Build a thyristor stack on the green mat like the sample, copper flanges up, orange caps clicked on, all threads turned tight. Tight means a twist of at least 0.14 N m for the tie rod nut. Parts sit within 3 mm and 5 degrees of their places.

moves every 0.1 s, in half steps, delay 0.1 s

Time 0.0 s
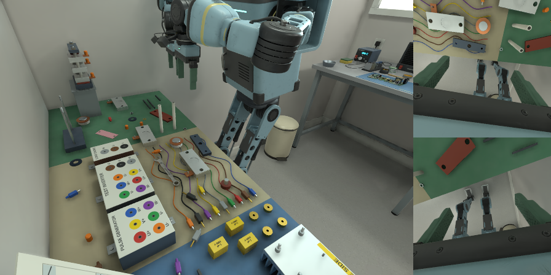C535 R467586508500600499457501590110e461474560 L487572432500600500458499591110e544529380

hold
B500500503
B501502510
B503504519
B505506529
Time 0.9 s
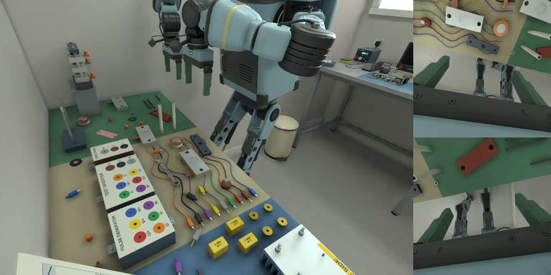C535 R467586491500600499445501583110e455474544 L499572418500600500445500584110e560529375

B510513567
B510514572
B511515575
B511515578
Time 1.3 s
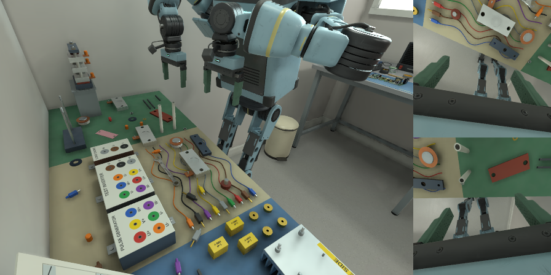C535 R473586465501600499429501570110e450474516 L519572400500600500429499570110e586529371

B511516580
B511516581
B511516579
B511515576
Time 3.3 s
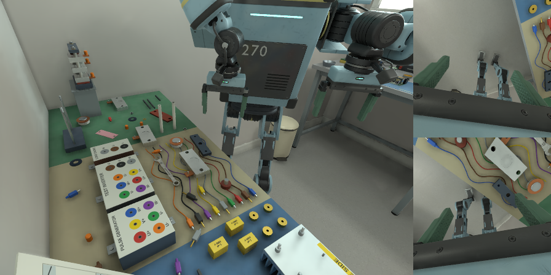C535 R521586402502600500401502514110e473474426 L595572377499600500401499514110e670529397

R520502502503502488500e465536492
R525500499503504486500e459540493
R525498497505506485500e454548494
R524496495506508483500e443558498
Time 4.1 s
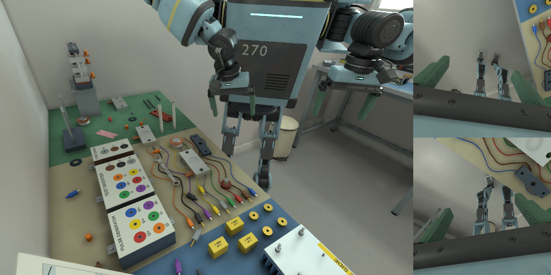C535 R529585400526596505407524527110e454495425 L595572377499600500401499514110e670529397

R473494474504526480500e430582538
R453494472506530483500e432582551
R434498472505534487500e436578562
R415506476506538491500e440574571
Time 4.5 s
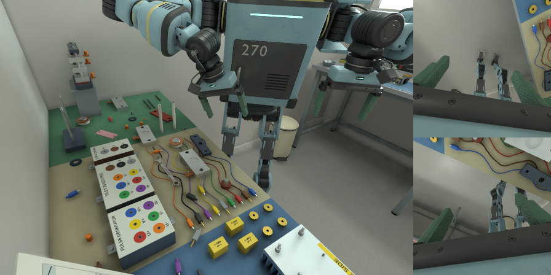C535 R521583394540592502418534547110e439512433 L595572377499600500401499514110e670529397

R399510483507538495500e446564579
R382512489508540500500e451552588
R367516500510542502500e457540595
R358518513509544506500e465530597
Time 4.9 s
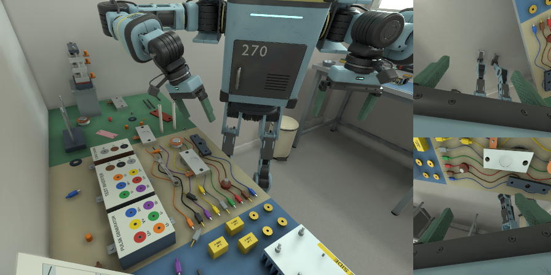C535 R497586391542591495437533571110e427526451 L595572377499600500401499514110e670529397

R352514524510542512500e471516598
R350512540511540515500e478504595
R355504549513538517500e485496589
R361500556512536519500e491486582
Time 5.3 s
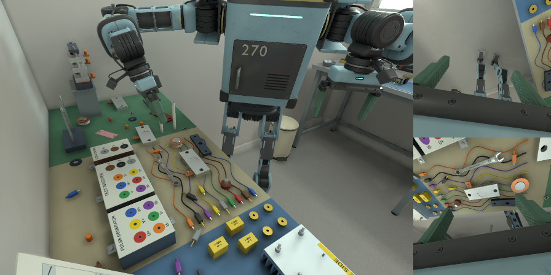C535 R465588397531594490461522589110e420530472 L595572377499600500401499514110e670529397

R371492558512534519500e494476574
R382486563512530519500
R395478559512526521500
R408474556510522519500
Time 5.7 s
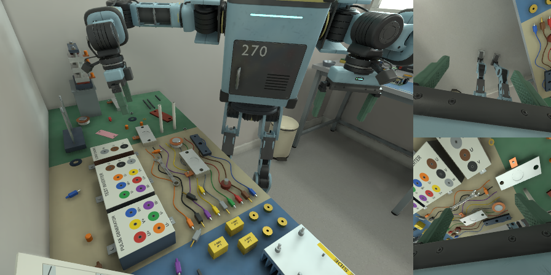C535 R437586411515599493482510598110e419526489 L595572377499600500401499514110e670529397

R424476549509518516500e504470538 Le498500500
R440478540507516514500e504472528
R454482533508512512500e504478519
R469484522504508509500
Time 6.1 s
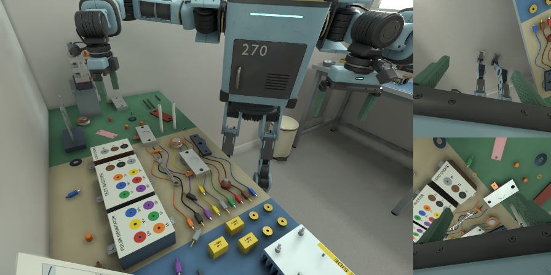C535 R422581421503600498495502600110e420519498 L595572377499600500401499514110e670529397

R485494515503504505500
R493492505
hold
hold
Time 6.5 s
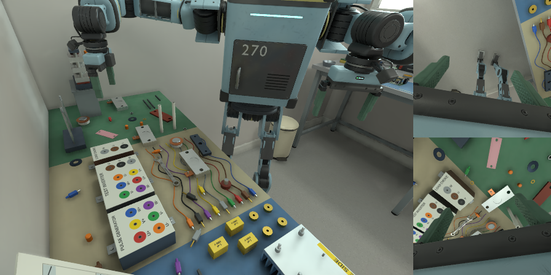C535 R418579424500600500497500600110e421517501 L595572378499600500401499514110e670529397

hold
R485504501500508500476
R469508502500518500500
R453512502500528500500
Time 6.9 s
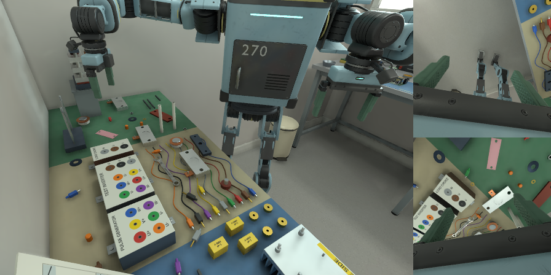C535 R416580424500600500502500600099e421517500 L595572377499600500401499514110e670529397

R441516500500534500500
R436516501500536500500
R436514501500536500500
R434514502500538502500
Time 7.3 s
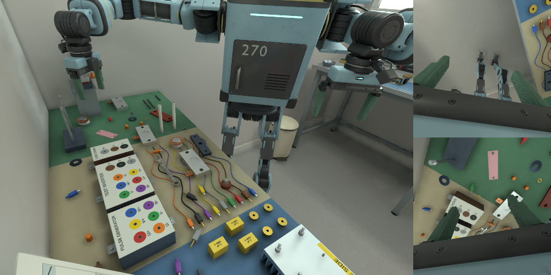C535 R403583424501600500527500596086e420518499 L595572377499600500401499514110e670529397

R436516501500538502500
R436518501500536500500
R436522501500536500500
R440528502500538502500
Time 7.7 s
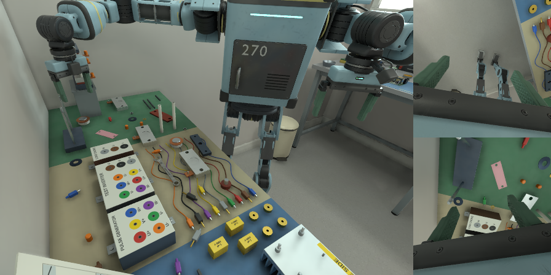C535 R389587424501600500553500585086e420521495 L595572378499600500401499514110e670529397

R445532500500538502500
R451540502500536502500
R457550501500536502500
R469556502500534502500
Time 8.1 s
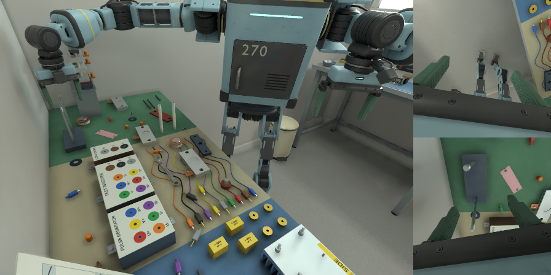C535 R377595425500600499575500567086e419526489 L595572377499600500401499514110e670529397

R480560500500530500500
R490554500500518500500
R498544500
R500524500
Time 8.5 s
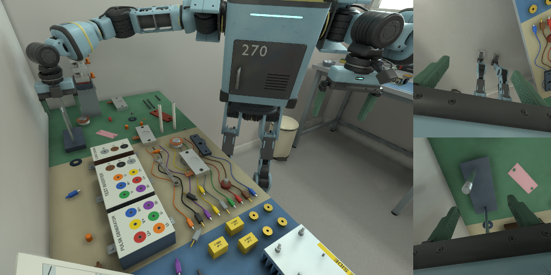C535 R373607425501600499585500552086e419532484 L595572377499600500401499514110e670529397

hold
hold
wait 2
R501512496
R500528492
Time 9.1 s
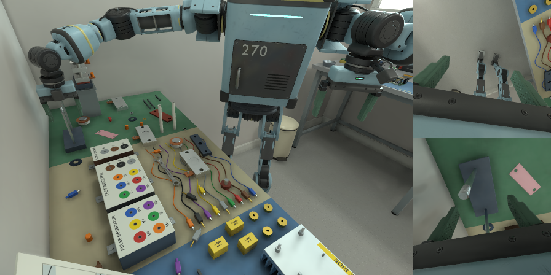C535 R373609425500600499585500552086e420533483 L595572377499600500401499514110e670529397

R499554494
R498576498
R500584500
R500578500
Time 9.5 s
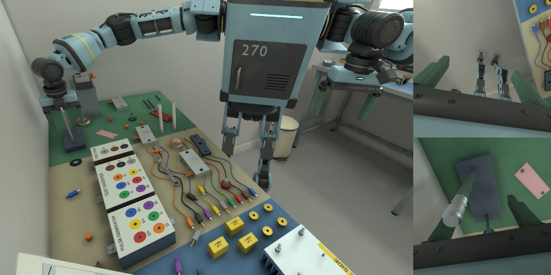C535 R373620423501600499585500552086e421539479 L595572377499600500401499514110e670529397

R500554500500500502500
R500532500
R500512500
hold
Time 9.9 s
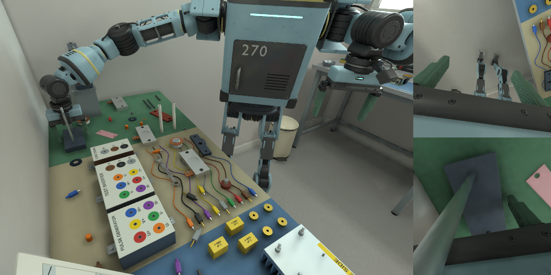C535 R373633423500600499585500552086e423547474 L595572377499600500401499514110e670529397

hold
hold
R500500500500500500460
R500500500500500500460
R500500500500500500460
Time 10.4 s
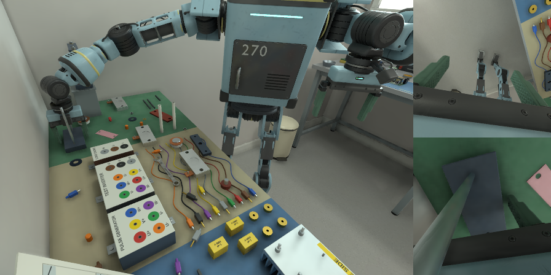C535 R374633423500600499585501552082e423547474 L595572377499600500401499514110e670529397

R502500500500500500460
R500500500500500500490
R500500500500500500490
R500500500500500500490
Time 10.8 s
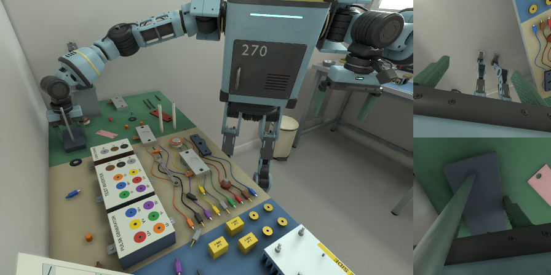C535 R373633423500600499585501552070e423547474 L595572377499600500401499514110e670529397

hold
hold
hold
hold
R504492501
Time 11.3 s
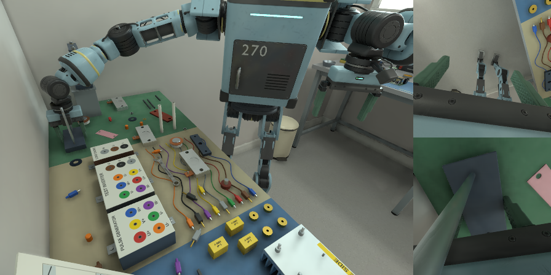C535 R373633423500600499585501552070e423547474 L595572377499600500401499514110e670529397

R510484500
R529480500
R547478502500502500500
R547478502
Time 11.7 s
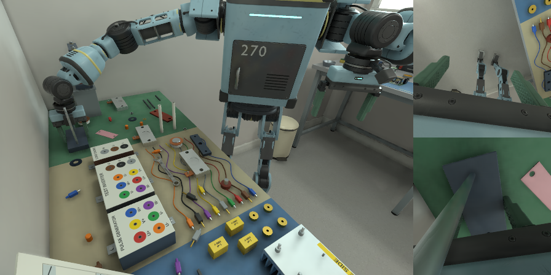C535 R378633423500600499585500552070e422545477 L594572377500600500401500514110e670529397

R536482504
R518474502
hold
hold
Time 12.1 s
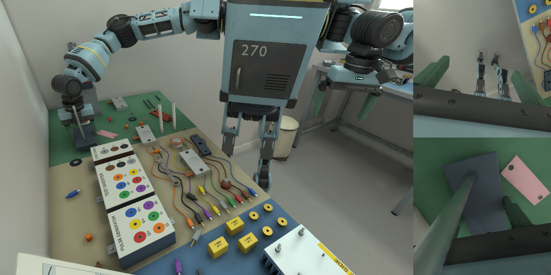C535 R384630424500600499586501552070e421540483 L595572377500600500401500514110e670529397

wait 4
R502486500
hold
hold
hold
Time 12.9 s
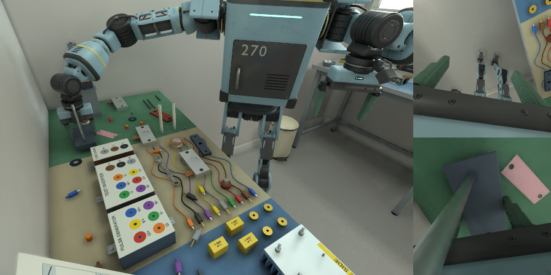C535 R384630424500600499586501552070e420540483 L595572377500600500401500514110e670529397

R500494500
R500502500
R502506500
R504502501
R502494500
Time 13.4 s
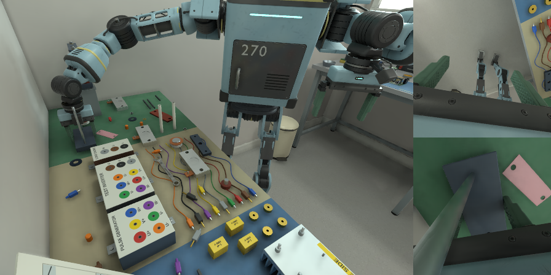C535 R384632424500600499586501551070e421541482 L595572377500600500401500514110e670529397

hold
hold
R502502500500500500512
hold
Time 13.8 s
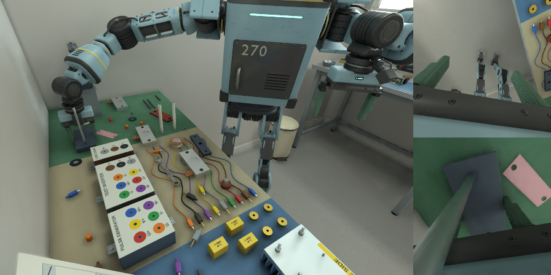C535 R384633424500600499586501551070e421541482 L595572377500600500401500514110e670529397

hold
hold
hold
hold
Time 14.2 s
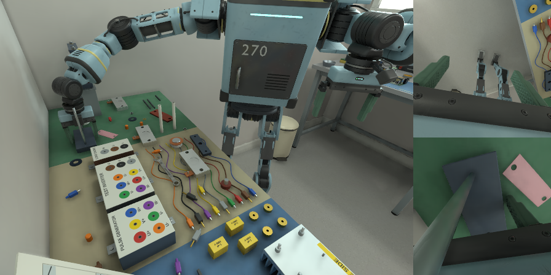C535 R384633424500600499586501551082e421542482 L595572377499600500401499514110e670529397

hold
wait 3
R500502500
hold
hold
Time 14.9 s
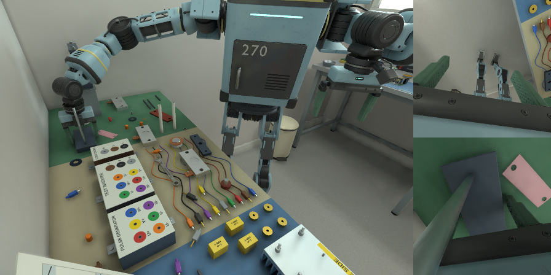C535 R384634424500600499586501551082e421542481 L595572377499600500401499514110e670529397

hold
R500478500
R500454500
R498428500500496500500
R500410498500492500460
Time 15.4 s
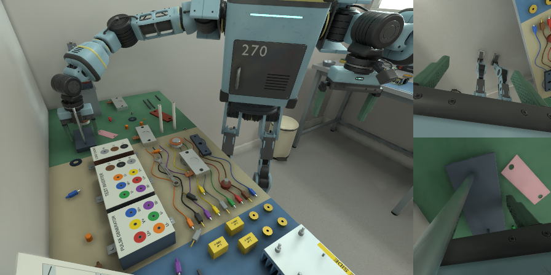C535 R384629424499600499586501551082e420539483 L595572377499600500401499514110e670529397

R504402499500486500460
R511404498500480498460
R525410497500480498465
R542420495500480500500
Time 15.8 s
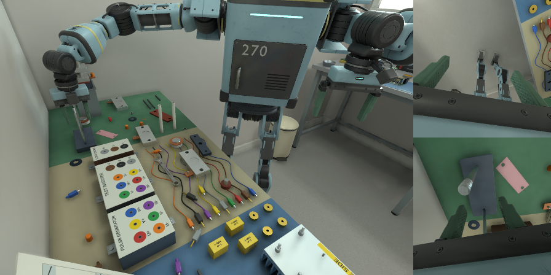C535 R385608423500600499580501560050e419529489 L595572377499600500401499514110e670529397

R561440493500480500500
R578460490500480500500
R586482488500482498500
R586500488500482498500
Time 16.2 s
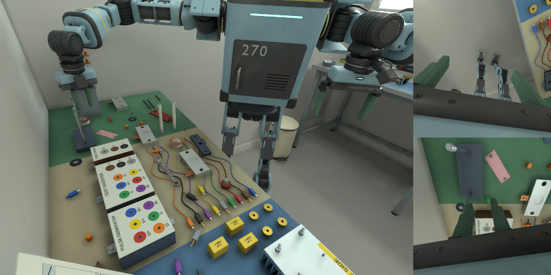C535 R398595422499600499570501572030e419521494 L595572378499600500401499514110e670529397

R568520490500484500500
R546536494500486500500
R525542497500492498500
R509536498500496498500
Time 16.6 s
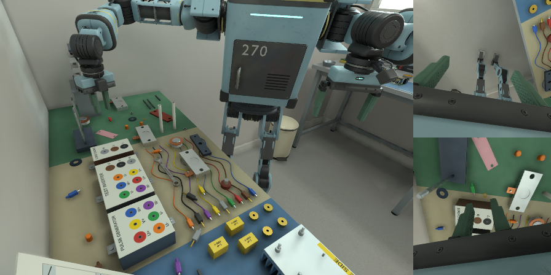C535 R413598420499600499560501580030e419522494 L595572377499600500401499514110e670529397

R502522498
hold
hold
hold
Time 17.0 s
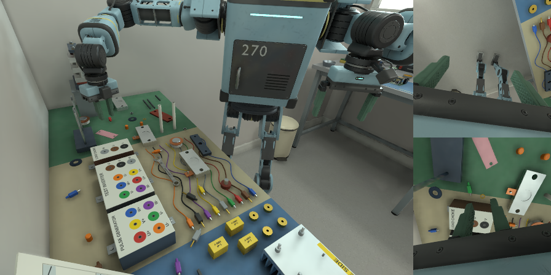C535 R414603419500600499559501581030e419524493 L595572377499600500401499514110e670529397

B497502500
B488506500
B475512500
B462519499
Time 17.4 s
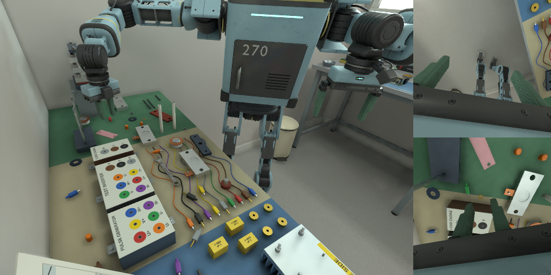C535 R416604422500600500559500581030e421524495 L597572379500600501401500514110e671529398

B453524499
B448526499
B448526500
B452524500
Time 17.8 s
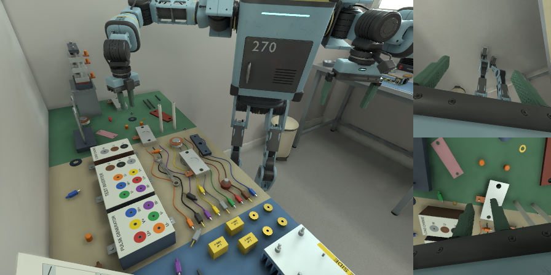C535 R430603442500600499559501581030e433524513 L610572400499600500401499515110e683529416

B458521499
B468516499
B480510500
hold
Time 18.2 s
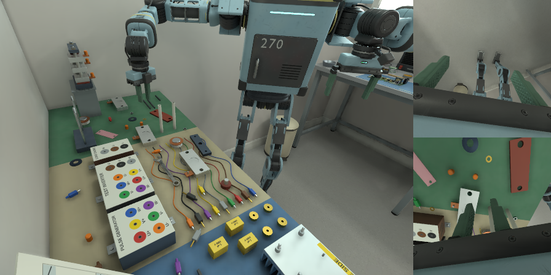C535 R441603459500600499559501581030e445524530 L621572416499600500401499515110e695529433

hold
hold
hold
hold
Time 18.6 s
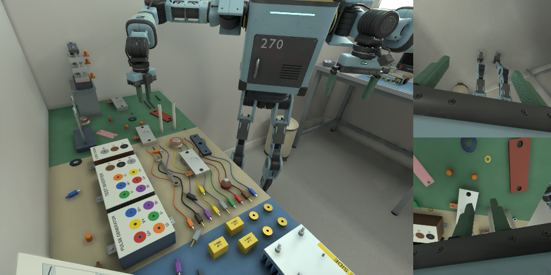C535 R440604458500600499559500581030e446524532 L621572415500600500401500515110e696529435

hold
hold
hold
hold
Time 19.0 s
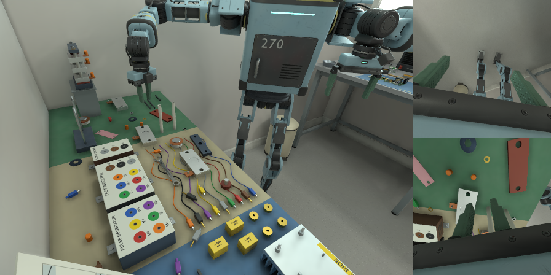C535 R441603458500600499559501581030e446524532 L621572416499600500401499515110e696529435

hold
R523496499500492500500
R546492495500482500500
R569486492500474500500
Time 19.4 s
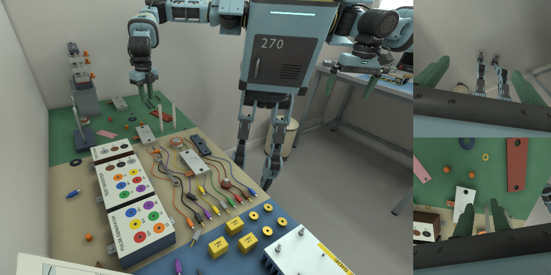C535 R444603458500600499556501583030e446524532 L621572416499600500401499515110e696529435

R588482490500468500500
R594480489500464500500
R590482491500466500500
R569486494500474500500
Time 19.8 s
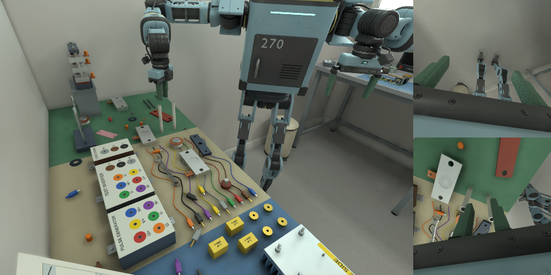C535 R463599456500600499534501594030e446525530 L621572416499600500401499515110e696529435

R546492495498482498500
R521496496
hold
hold
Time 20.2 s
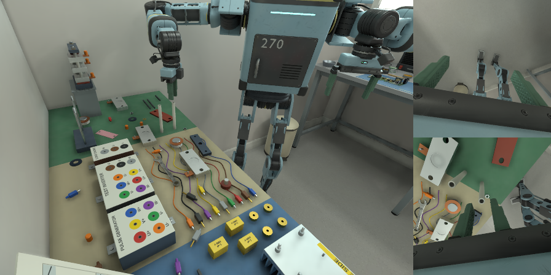C535 R471597455500600498523502597030e446528528 L621572416499600500401499515110e696529435

hold
R500520500502500500500
R502540500
R502554500
R498556500
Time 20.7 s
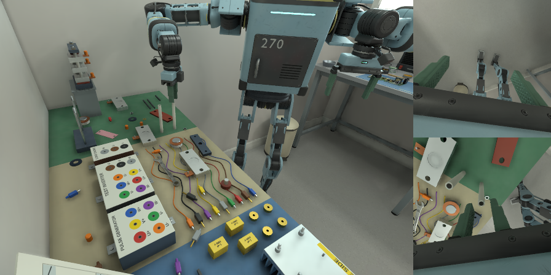C535 R471601455500600499523501597030e446530526 L621572416499600500401499515110e696529435

R500546500
R500528500
hold
R500502500
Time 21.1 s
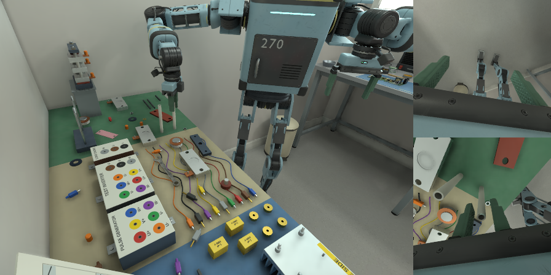C535 R471611455500600499524501597030e446534525 L621572416499600500401499515110e696529435

R500500500500500500470
hold
hold
hold
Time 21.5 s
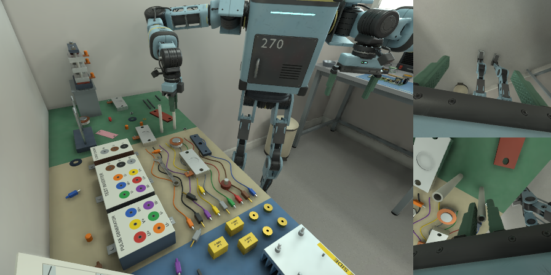C535 R471611455500600499524501597013e446534525 L621572416499600500401499515110e696529435

hold
hold
R500478500
R500454500
R494430501500504500500
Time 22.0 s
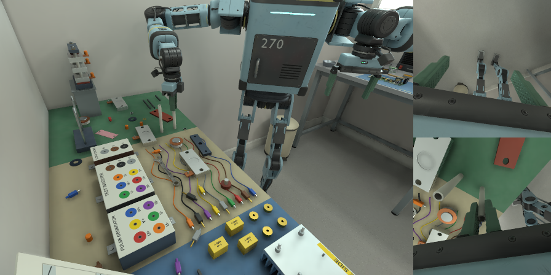C535 R471610455500600499524501597012e446533525 L621572416499600500401499515110e696529435

R485414501500508500500
R469408500500510500500
R455414501500512500500
R443416500500514500500
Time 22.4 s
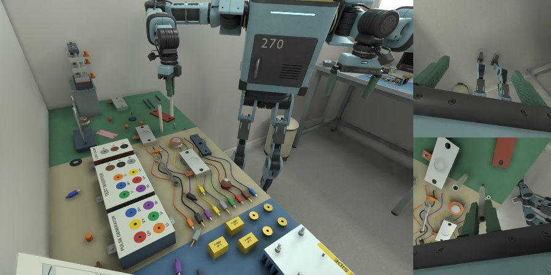C535 R468592455500600499528501596012e446526529 L621572416499600500401499515110e696529435

R438420501500514500500
R436424501500514500500
R434422500500514500500
R436426501502514500500
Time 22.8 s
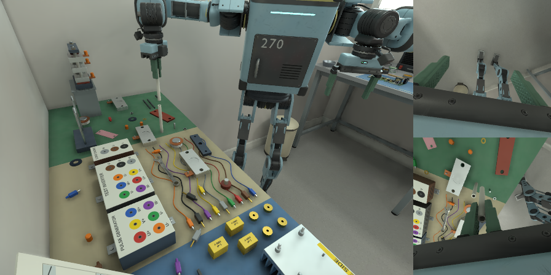C535 R454574456500600499538501592012e446520533 L621572416499600500401499515110e696529435

R441432500502512500500
R453448500500510500500
R469466500500506502500
R485482501
